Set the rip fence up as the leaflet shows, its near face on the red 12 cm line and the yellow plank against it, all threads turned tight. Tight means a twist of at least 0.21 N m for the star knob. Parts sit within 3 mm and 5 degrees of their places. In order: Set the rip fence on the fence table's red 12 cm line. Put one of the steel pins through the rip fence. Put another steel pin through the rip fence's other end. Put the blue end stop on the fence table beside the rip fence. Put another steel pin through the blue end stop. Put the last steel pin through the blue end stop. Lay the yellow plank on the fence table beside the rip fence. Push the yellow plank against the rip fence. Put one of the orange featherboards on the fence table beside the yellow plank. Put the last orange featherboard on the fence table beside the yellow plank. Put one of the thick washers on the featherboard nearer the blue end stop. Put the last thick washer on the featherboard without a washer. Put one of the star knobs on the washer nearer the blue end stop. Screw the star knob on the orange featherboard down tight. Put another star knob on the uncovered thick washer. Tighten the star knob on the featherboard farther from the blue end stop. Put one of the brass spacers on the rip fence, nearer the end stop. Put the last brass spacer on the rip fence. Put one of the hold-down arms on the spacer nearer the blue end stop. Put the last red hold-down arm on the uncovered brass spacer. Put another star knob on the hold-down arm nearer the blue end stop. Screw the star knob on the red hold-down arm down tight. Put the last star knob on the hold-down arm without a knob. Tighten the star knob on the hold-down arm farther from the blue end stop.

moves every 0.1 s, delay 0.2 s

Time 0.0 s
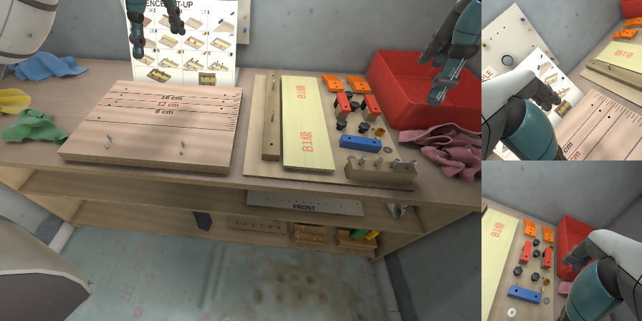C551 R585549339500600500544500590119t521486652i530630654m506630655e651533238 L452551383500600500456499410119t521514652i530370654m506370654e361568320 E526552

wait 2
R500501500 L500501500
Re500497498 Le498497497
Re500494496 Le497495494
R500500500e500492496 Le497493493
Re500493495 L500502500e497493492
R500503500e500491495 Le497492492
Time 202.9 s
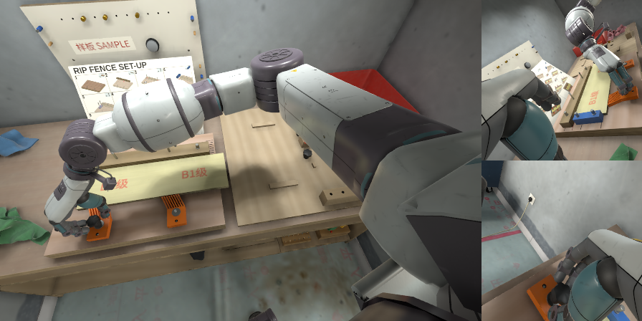C554 R398641303500600501421501438036t522530653i534586654m509586654e520570359 L322603297526594522429534438119t521514652i530370654m506370654e340549177 E473554

R499501499500455499500t500503500i500502500m500501500
R499499499500463499500t500503500
R499500499500499499500t501507498i499495499m500496499
R500500500500533499500t502521493i498488497m500489496e528501511
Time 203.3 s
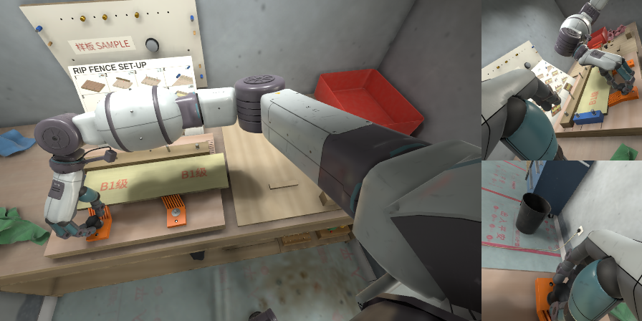C554 R397641303499600501475500403026t521536653i534582654m509582654e509580352 L322603297526594523429534438119t521514652i530370654m506370654e340549177 E473554

R502500500500543500500t503534487i497482495m499483493
R502499499500541501500t505535487i497482495
R501499498499539501500t505534487m499484494e529492512
R500499499499537501500i498481494e522485512
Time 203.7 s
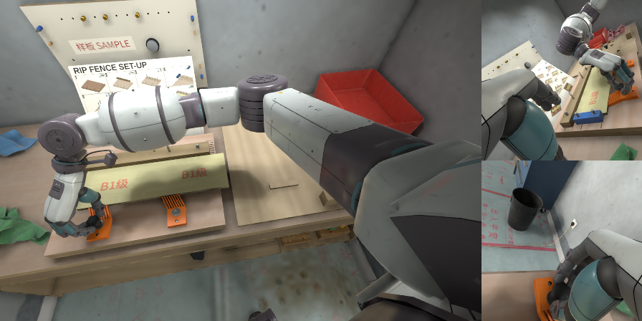C554 R398641303501600501457501410022t521538652i534581654m509579654e515580354 L322604297526594523430534438119t521514652i530370654m506370654e341549177 E473554

R500499499500535501500t506533487i498482494m500485494
R501500499500534501500t505529489i498485495m500487494
R501500499500534501500t505527490i498486496m500488495
R500500498501535500500t505525491i498487496m500489495
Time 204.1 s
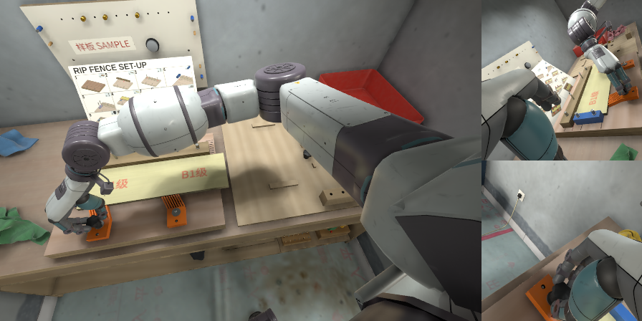C554 R398641303501600500412501452021t520538653i534580654m508579654e524576358 L322603297526594523430534438119t521514652i530370654m506370654e340549177 E473554

R500500498501537500500t505524492
R499500498501542500500t505523492i498487496m500490496
R499500498501547500500i498488496
R499500499501551500500e470532475
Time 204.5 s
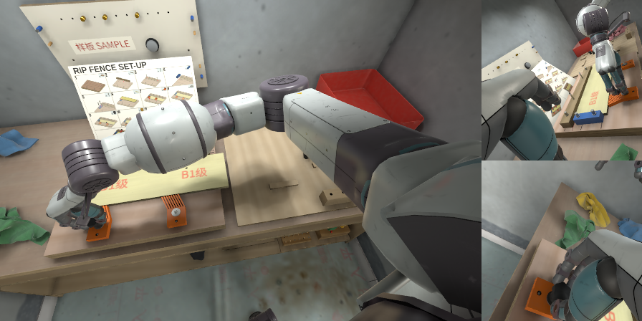C554 R398641303501600499400501502021t521538653i534580654m508579654e527584355 L322603297526594523430534438119t521514652i530370654m506370654e340549177 E473554

R499500499502554500500t504522493
R498500499502556499500t502511497i499494498m500495498e453529463
R498499499501556499500t499500500i500500501m500501500
R499499499502527499500i500501500
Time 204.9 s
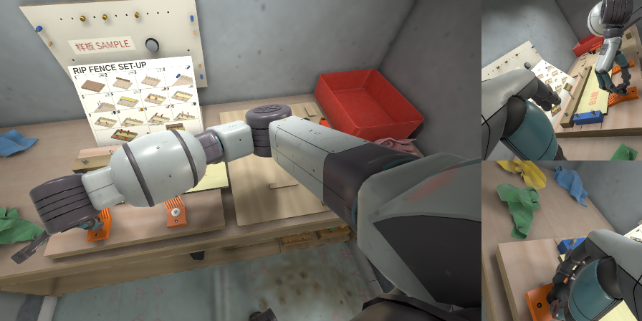C554 R398641302500600498428501569021t522538653i534580654m509579654e516599345 L322603297526594523429534438119t521514652i530370654m506370654e340549177 E473554

R499500499502483498500t501501500i500501500m500501500e508487514
R500500501501454499500t501500500i500501500m500501500
R502500502500445500500t501499500i500502500e543468538
R503500501499444500500t500496499i500505500m500505500
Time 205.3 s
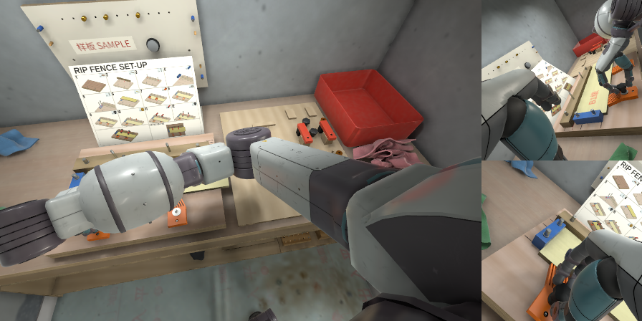C553 R398641302499600499462501593025t520535653i534581654m509581654e508604338 L322603297526594523430534438119t521514652i530370654m506370654e341549177 E473554

R501499501499446500500t499495499m500505500e535466529
R500500501498451500500t500496500
R500499501498457500500i499501500
R500500501498461501500e506470514
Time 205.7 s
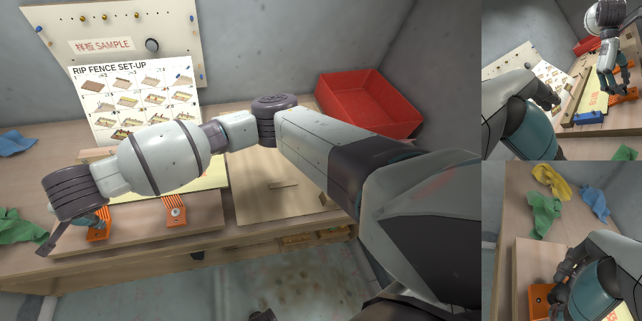C554 R398641302501600501405501530034t521531653i534585654m509585654e523590352 L322603297526594523429534438119t521514652i530370654m506370654e340549177 E473554

R500499501498463501500e497464513
R499499502498464500500
R499499502498466500500
R499500501499466500500t500502500i500499500m501499500
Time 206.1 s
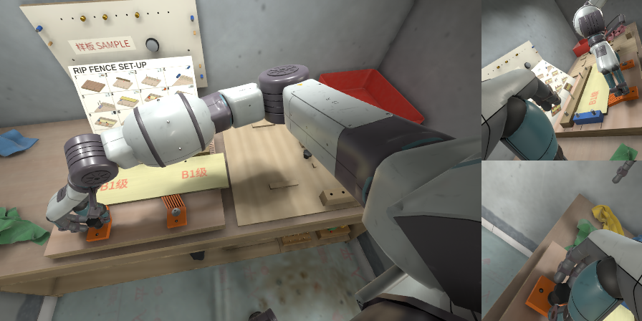C554 R398641302501600501404501471037t522529653i534586654m509587654e525576359 L322603297526594523429534438119t521514652i530370654m506370654e340549176 E473554

R499499501499464500500t500505500i500495500m501495500
R498499500499463499500i500492500m500492500e476515488
R498500499499461499500t500504500i500496500m500495500e473531480
R499500499499455499500t500503500i500501500m500501500e463527476
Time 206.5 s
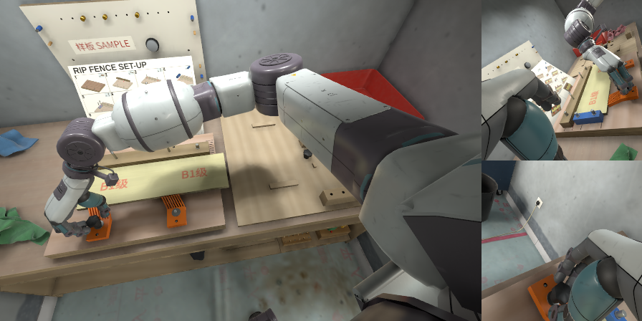C554 R398641303500600501431501427033t522531653i533584654m509585654e520572358 L322603297526594523429534438119t521514652i530370654m506370654e340549176 E473554

R500500500499457499500t500503500
R499499500500490499500t500505499i500495499m500495499
R500500499501528499500t501519494i499487497m499487496
R503500500501543500500t503532488i498482494m499483493e539501514
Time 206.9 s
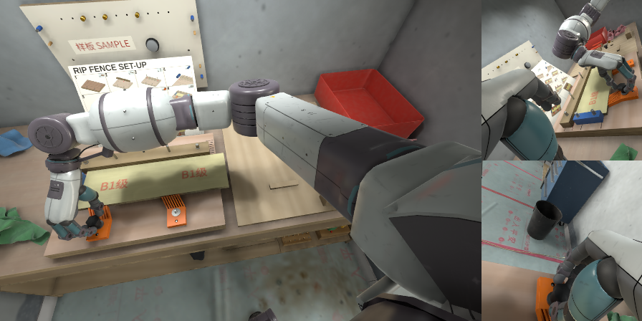C554 R398641303499600500486500401028t522535653i534583655m509583655e506581350 L322603297526594523429534438119t521514652i530370654m506370654e340549176 E473554

R503499500500542501500t505535486i497482494m499484493
R501499500499540501500t507535487i497481494m499483493e531494512
R501499500499538500500t507533487i497482494e524488512
R501499499500536500500t507532488m499484493
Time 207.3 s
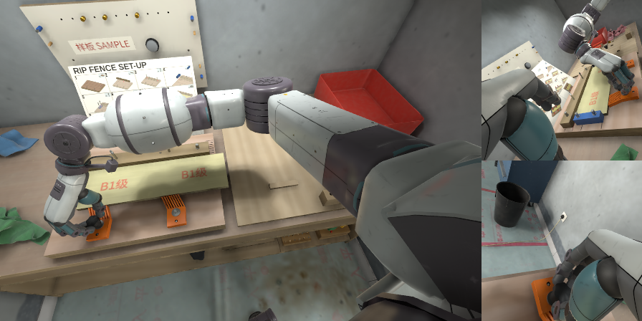C554 R397641303501600501440501420021t519538652i534579654m509579654e518582354 L322603297526594523429534438119t521514652i530370654m506370654e340549177 E473554

R502500499501535500500t507528490i497484495m499486494
R502500499501536501500t506526491i497486496m499487495
R501500499500538501500t506524492m500488495
R501500499500539501500t506523493i497486496m500488496
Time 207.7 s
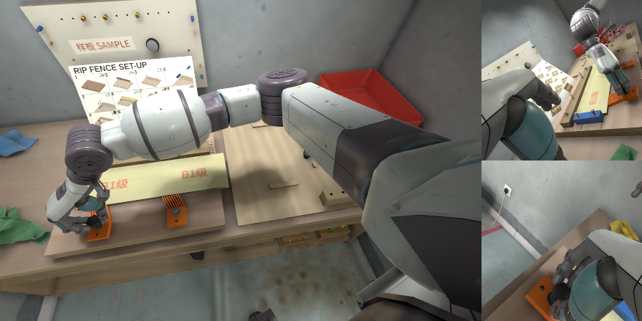C554 R398641303502600500407501462021t520538652i535579654m509579654e526580357 L322603297526594523430534438119t521514652i530370654m506370654e340549177 E473554

R500500499501543500500t506522493i497486496m500489496
R500500499501548499500i498487496e478531479
R500500498502552499500t505521493i498487496
R499500498502555500500t504520494i498488496m499491496e459530468
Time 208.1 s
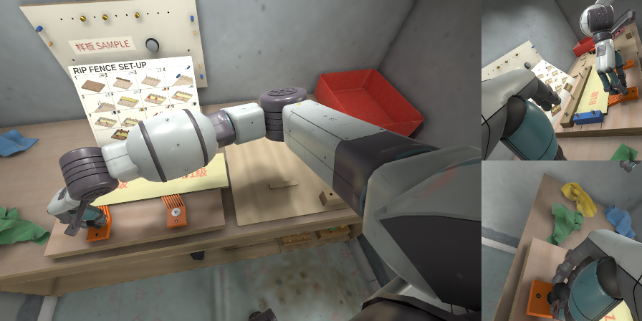C554 R398641303501600499402501520022t521537653i534580655m509579654e526591352 L322603297526594523429534438119t521514652i530370654m506370654e340549177 E473554

R499500499502556500500t501509498i499495499m500496499
R499500499502555499500t500501500i500501500m500501500e451526458
R499500499502540498500t500501500
R499500499502518498500t500500499i500501500m500501500
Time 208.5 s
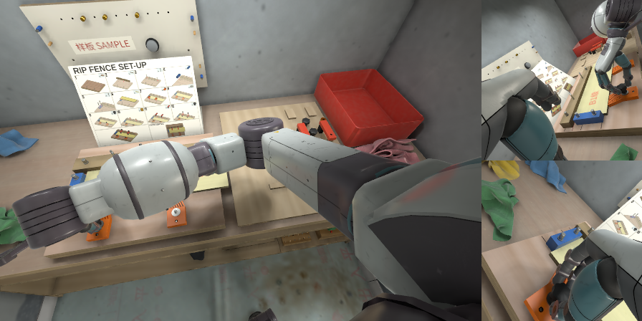C554 R398641303499600498446501584023t522536653i534580655m509578654e511604339 L322603297526594523429534438119t521514652i530370654m506370654e340549177 E473554

Ri500501500m500501500e493497498
Rt501499500i500503500m500502500
Rt501495500i500505500m500506500
Rt500495500i499504500
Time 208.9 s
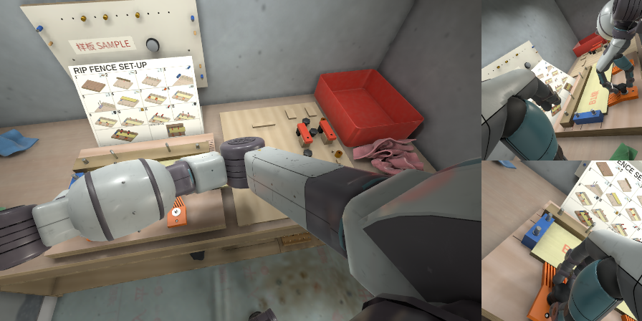C553 R398641303500600499479501598026t521534653i534581655m509580654e502609331 L322603297526594523430534438119t521514652i530370654m506370654e341549177 E473554

hold
Rt500499501
R500500499
hold
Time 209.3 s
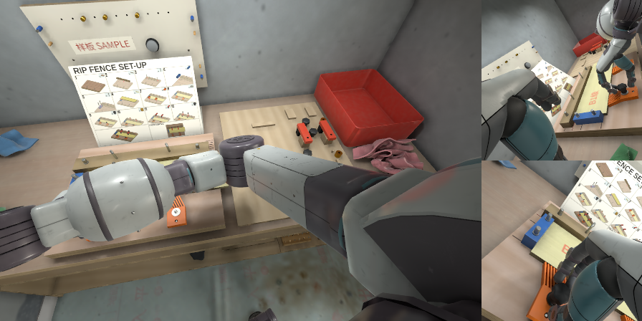C554 R397641302500600500479500598036t522529653i534586655m509586654e502608331 L322603297526594523429534438119t521514652i530370654m506370654e340549177 E473554

R500500500
hold
hold
R499500501499477501500
R499499501499454501500e539476538
